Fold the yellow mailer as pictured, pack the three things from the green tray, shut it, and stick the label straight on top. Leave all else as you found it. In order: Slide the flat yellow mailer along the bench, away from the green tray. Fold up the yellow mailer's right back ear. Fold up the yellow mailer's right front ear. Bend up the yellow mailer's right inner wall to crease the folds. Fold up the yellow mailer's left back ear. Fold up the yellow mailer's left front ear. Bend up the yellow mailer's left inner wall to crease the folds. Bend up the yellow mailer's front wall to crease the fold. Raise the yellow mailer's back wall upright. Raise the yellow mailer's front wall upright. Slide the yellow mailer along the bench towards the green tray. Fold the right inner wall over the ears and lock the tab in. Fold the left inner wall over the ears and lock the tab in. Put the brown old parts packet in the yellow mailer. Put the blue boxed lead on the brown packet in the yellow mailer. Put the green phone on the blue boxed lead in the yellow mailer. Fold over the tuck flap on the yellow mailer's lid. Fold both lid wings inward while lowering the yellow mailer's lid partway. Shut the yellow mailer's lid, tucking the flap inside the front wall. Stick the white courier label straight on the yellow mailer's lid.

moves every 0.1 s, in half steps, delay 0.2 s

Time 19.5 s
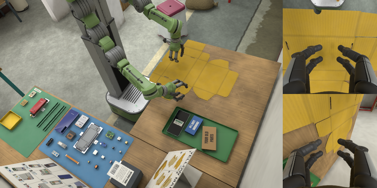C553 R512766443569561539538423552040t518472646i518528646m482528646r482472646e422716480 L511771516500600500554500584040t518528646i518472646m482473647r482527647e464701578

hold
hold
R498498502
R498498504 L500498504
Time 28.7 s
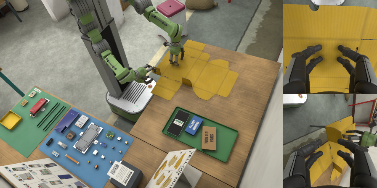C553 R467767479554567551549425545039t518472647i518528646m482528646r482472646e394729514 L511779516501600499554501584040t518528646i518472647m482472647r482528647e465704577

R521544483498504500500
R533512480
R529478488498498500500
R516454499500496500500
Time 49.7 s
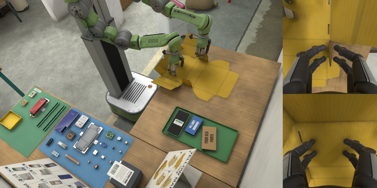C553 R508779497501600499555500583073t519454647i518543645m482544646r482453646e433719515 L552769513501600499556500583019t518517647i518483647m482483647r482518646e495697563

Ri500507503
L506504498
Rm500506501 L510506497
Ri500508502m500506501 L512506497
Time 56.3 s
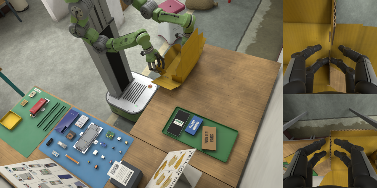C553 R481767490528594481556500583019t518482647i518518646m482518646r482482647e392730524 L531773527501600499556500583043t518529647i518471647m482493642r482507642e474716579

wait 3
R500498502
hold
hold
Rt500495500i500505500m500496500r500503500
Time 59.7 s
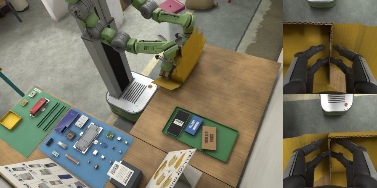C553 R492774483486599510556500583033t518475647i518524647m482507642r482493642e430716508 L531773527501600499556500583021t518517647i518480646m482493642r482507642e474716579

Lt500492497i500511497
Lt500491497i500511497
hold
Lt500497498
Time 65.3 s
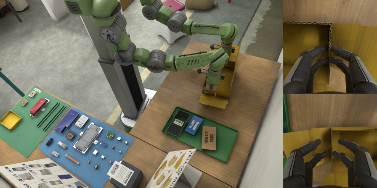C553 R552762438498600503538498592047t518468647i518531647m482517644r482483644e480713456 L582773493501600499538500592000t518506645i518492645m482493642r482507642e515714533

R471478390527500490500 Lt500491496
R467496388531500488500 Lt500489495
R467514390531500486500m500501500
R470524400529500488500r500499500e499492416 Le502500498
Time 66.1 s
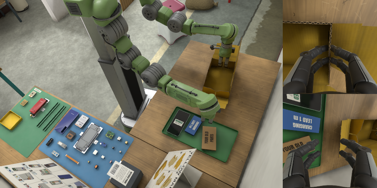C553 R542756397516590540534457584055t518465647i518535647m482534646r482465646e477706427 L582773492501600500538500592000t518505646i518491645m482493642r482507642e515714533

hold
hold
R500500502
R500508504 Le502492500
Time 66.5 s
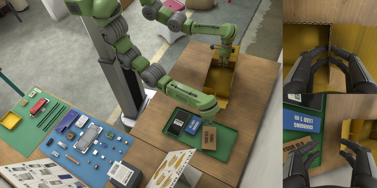C553 R542756397516591539535458584055t518465647i518535647m482535646r482465646e477706427 L582773493501600499538500592000t518505646i518491645m482493642r482507642e515714533

R500530506500502500500
R503546512
R505546520498502500500
R510528531
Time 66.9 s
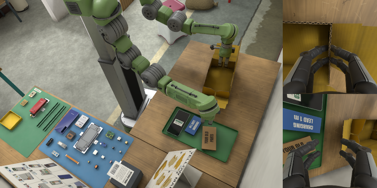C553 R542761398516591539535458583055t518465647i518535647m482535646r482465646e477708428 L582773493501600500538500592000t518505646i518491645m482493642r482507642e515712533

R517506545500502500500
R522486556
R526470564500500500500
R528462570498500502500
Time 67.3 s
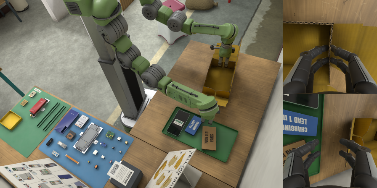C553 R544765403517591538536458583052t518465647i518533646m482533646r482465646e476711431 L582773492501600500538500592000t518505646i518491645m482493642r482507642e515712533

R527462574494500504500i500503501m500502501
R527464574490500505500
R527470572486500507500m500501500
R526474570484500507500m500499500
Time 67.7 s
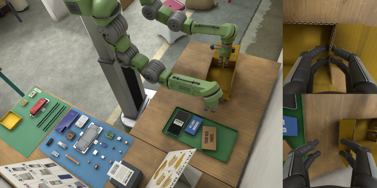C553 R550757416517591537536459584054t518465647i518535647m482535647r482465646e477709438 L582773493501600500538500592000t518505646i518491645m482493642r482507642e515712533

R522484566484500507500i500501500
R520496559486500507500
R520510555486500507500
R519522549484500507500
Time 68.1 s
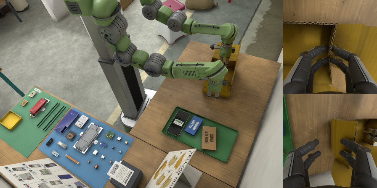C553 R555752431512596526538471588054t518465647i518535647m482535647r482465646e480708447 L582773493501600500538500592000t518505646i518491645m482493642r482507642e515712533

R517536543484500507500m500502500
R514548533484500507500i500503500
R509554523484500505500i500504500
R503556510484500505500m500503500
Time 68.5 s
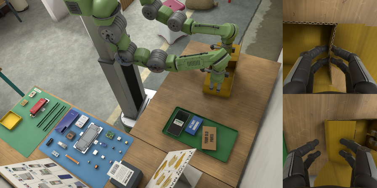C553 R560758442506599513540485591053t518465647i518534647m482533647r482465646e484710455 L582773493501600500538500592000t519505646i518491645m482493642r482507642e515712533

R496558496484500507500i500501500
R493550490486500507500i500499500
R495528492
Ri500498500
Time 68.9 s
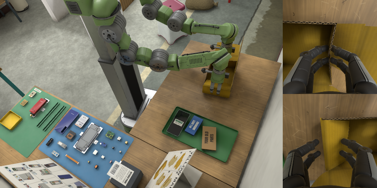C553 R561768443502600503540497592056t518465647i518537647m482536646r482465646e484713457 L582773493502600500538500592000t519505646i518491645m482493642r482507642e515712533

hold
hold
R498504498t500505500i500499500m500501500r500504500 L496506500t500499498m500509496r500491496
R498506498i500500501m500500501r500505500 L496504500t500498497
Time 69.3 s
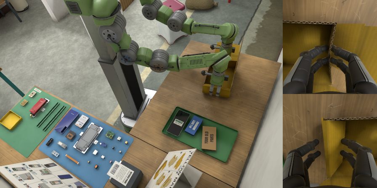C553 R560772442500600500540500592056t518465647i518537646m482537646r482465646e485714458 L582773493501600500538500592000t519505646i518491645m482493642r482507642e515712533

R498506498t500506500i500500501m500499500r500505500 L496502500t499497497
R498504498t500506500i500499500m500499500r500505500 L496498500t499493496i500507497
R498504498t500506500i500499500r500505500 L496496500t499490497i500506498
R498504500t500506500r500505500 L496494500t500488497
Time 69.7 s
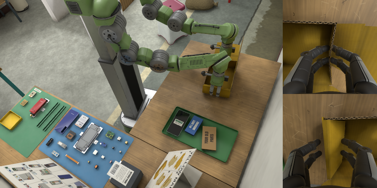C553 R560773442500600500540500592052t518470647i518537647m482538647r482469647e484715458 L582773493501600500538500592000t518508645i518493644m482493642r482507642e515712533

R496504500t500506500r500505500
R496504500t500506500r500505500
R498504500t500500499r500505500
R498504502r500505500
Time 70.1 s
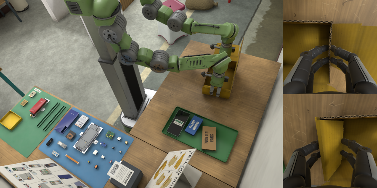C553 R560774442500600500540500592044t518477647i518537647m482537647r482475646e484715458 L582772493501600500538500592000t518505646i518491646m482493643r482507642e515712533

R498506502r500505500
R498506500t500506499i500493499m500493499r500506498
R498504500t500514496i500482496m500482497r500516494
R498504500t500520493i500472492m500472493r500525489
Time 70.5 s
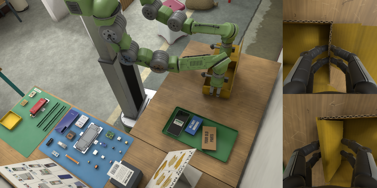C553 R560775441500600500540500592044t518477646i518537647m482537647r482479647e484715458 L582772493501600500538500592000t518505646i518490646m482493643r482507642e515712533

R498504500t500517493i500475493m500475493r500524489
R498502500t500515495i500482495m500481494r500522491
R498502502t500512496
R500502502t500510497i500489497
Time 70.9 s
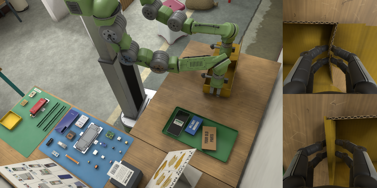C553 R560776441500600500540501592011t518491642i518518643m482519643r482492642e484716458 L582772493501600500538500592000t518505646i518490646m482493643r482508643e515712533

Rm500488496
hold
hold
R498506504494500502500t500509495m500487495
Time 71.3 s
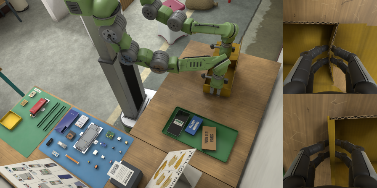C553 R560776441500600499540501592004t518495643i518515643m482516643r482496642e484716457 L582772493501600500538500592000t518505646i518490646m482493643r482508643e515712533

R498510504488500505500
R498512504486500505500
R498516502486500505500
R498520502486500507500
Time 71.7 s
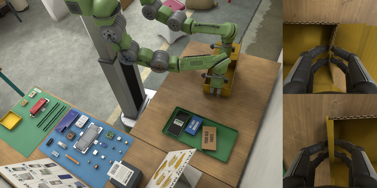C553 R560776441498600495540505592004t518495642i518515643m482516643r482496642e485715458 L582772493501600500538500592000t518505646i518490646m482493643r482508643e515712533

R498524502486500507500i500487495m500486495r500516492
R496528500486500507500
R496530498488500507500
R494530498
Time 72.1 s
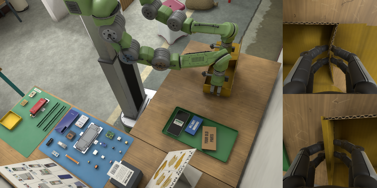C553 R560777441495599484539516591004t518494643i518514642m482515642r482495642e487715461 L581772493501600500538500592000t518505646i518490646m482493643r482508643e515712533

hold
R494528496498502504500
hold
R492526495
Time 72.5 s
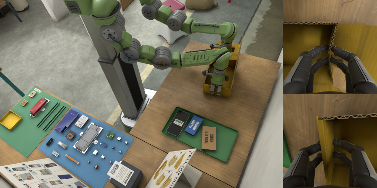C553 R560777441493598479539522590003t518493643i518513641m482514641r482494643e489714462 L581772493501600500538500592000t518505646i518490646m482493643r482508643e515712533

R494524496t500509496i500492498m500491498r500513493
R496516498500500502500t500503499i500497500m500497500r500505498
R500506502498500500500t500499500i500501500m500500501r500500501
Rt500499500m500501500r500499500
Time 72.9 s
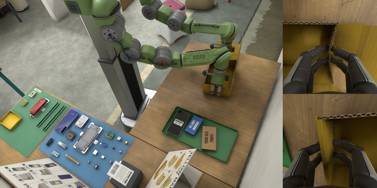C553 R560777441492597478539523589004t518493643i518513641m482514641r482494643e489714462 L581772493501600500538500592000t518505646i518490646m482493643r482508643e515712533

R500504500t500499499i500502500m500502500
Rt500499499i500502500m500503500r500499499
Rt500493500i500507502m500508501r500493500
Rt500484501i500517504m500516503r500483501
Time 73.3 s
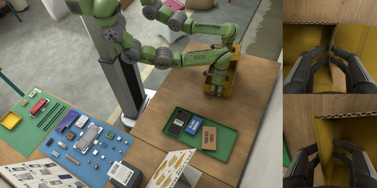C553 R561778441492597478539524589009t518489644i518515641m482516641r482490644e489715463 L582773493501600500538500592000t518505646i518490646m482493643r482508643e515712533

Rt500482502i500520505m500519504r500481501
Rt500484502i500519504m500512503r500483501
Rt500496501i500516503m500506502r500493501
Rt500502501i500514503m500503502r500500501
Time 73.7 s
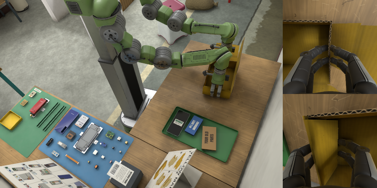C553 R561778441492597477539524589041t518472645i518530645m482532645r482473645e489715463 L582772493501600500538500592000t518505646i518490646m482493643r482508643e515712533

Ri500514503m500503502r500504501
Ri500513502
Rt500501500i500513502
hold
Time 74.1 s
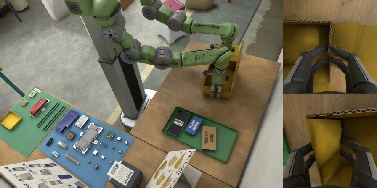C553 R561777441492597478539523589046t518471647i518534647m482535647r482471647e489714463 L581772493501600500538500592000t518505646i518490646m482493643r482508643e515712533

Ri500498501m500495500
Ri500496500
Ri500495500m500494499
Ri500495500m500496499
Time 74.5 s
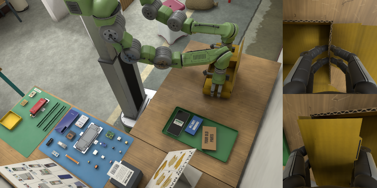C553 R561777441493597478539523589047t518471647i518535647m482534647r482472647e489714463 L582772493501600500538500592000t518505646i518490646m482493643r482508643e515712533

Ri500495500
R494504500500500500500t500495500i500501500m500504500r500495500
R492500501508498501500t500488499i500509500m500510500r500489500
R492492505514496499500t500482499i500517500m500515500r500484500
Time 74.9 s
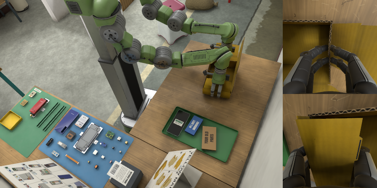C553 R561777442492597478539523589044t518471647i518531646m482529646r482472647e489714463 L582772493501600500538500592000t518505646i518490646m482493643r482508643e515712533

R496486506516496495500t500477499i500524500m500521500r500482500
R498486506516500493500t500481499i500513500m500514500
R500484506516500493500t500491499i500505500m500507500
R500484506516500493500t500504501i500499500m500501500
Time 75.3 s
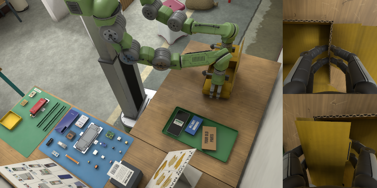C553 R561776443495599489537512592086t518448646i518550647m482547647r482454647e487714461 L582772493501600500538500592000t518505646i518490646m482493643r482508643e515712533

R500484504516500493500t500507501
R500482504516500493500t500507501
R500482506518500493500t500505500i500499500
R500480504520500493500
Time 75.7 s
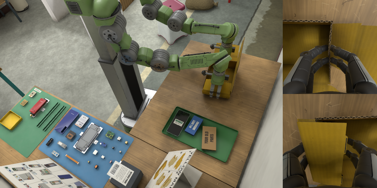C553 R561773444501600501538499593087t518447646i518551647m482550647r482450647e485714459 L582772493501600500538500592000t518505646i518490646m482493643r482508643e515712533

R500482504521500491500t500503500
R498480502523500491500
R498478502527500490500
R498478500529500488500
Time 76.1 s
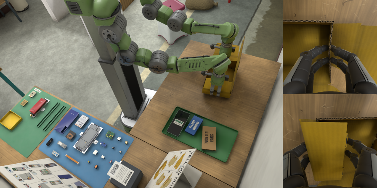C553 R562769445507598517537482591084t518451646i518550647m482550647r482450647e483714456 L582772493501600500538500592000t518505646i518490646m482493643r482508643e515712533

R498480500529500490500
R498480498531500490500t500501501
R496480496531500488500
R496484496527500488500
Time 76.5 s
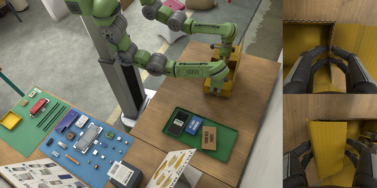C553 R562763446515590540534457584084t518450647i518550647m482550647r482449647e480713450 L582772493501600500538500592000t518505646i518490646m482493642r482508643e515712533

Rt500502500r500501500
R498496502
hold
hold
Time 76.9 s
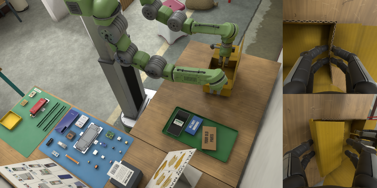C553 R562761445520584550531446578084t518450647i518550647m482550647r482449647e479713447 L582772493501600500538500592000t518505646i518490646m482493642r482508643e515712533

R498500498508502497500t500501500i500496500m500496500
R496500494516502493500t500500499i500490500m500491500
R495502490521502491500i500488500m500488500
R493504488519500491500i500488500m500488500
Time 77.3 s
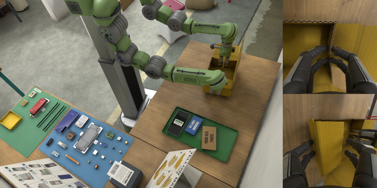C553 R562761445522582553531442575083t518450647i518548647m482548647r482449647e479713446 L582772493501600500538500592000t518505646i518490646m482493642r482508643e515712533

R493506492514500495500i500488500m500488500
R496506496i500488500m500488500
R498506502488504501500i500488500m500488500
R500504504472508500500t500509500i500494498m500494498r500509500
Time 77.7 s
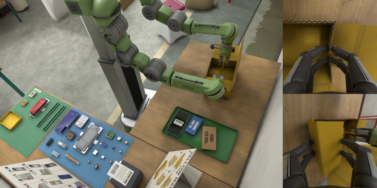C553 R561763442526573563528432568067t518449646i518532647m482532647r482449647e478714443 L582772493501600500538500592000t518505646i518490646m482493642r482508643e515712533

R499500508462510500500i500497498m500496498r500510500
R497500508456510499500t500512500i500496498m500496498r500512499
R497502508450512495500i500493499m500495499r500509499
R497502508447512489500t500507500i500491499m500495500r500508500
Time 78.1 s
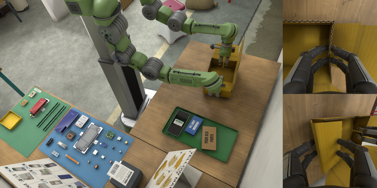C553 R561764443529585544533448579055t518455646i518526645m482525645r482456647e474717448 L582772493501600500538500592000t518505646i518490646m482493642r482508643e515712533

R495504508447512485500t500507500i500491499m500495500r500506500
R495504508447510481500m500496500r500506500
R494504506450508475500
R492508503452504471500t500508499i500491499m500496500r500508499
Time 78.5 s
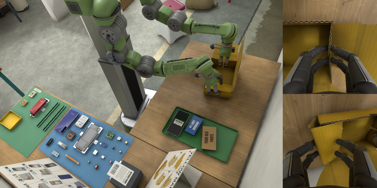C553 R561765443539592506538479590047t518460647i518524645m482519645r482462647e465723459 L582772493501600500538500592000t518505646i518490646m482493642r482508643e515712533

R490512501458502467500t500509499i500489498m500495499r500508499
R488514497466502466500t500511499i500487498m500494499r500507499
R486514495476502464500t500512498i500486497m500494498r500508499
R486512493486500467500t500513498i500483497m500494498r500508499
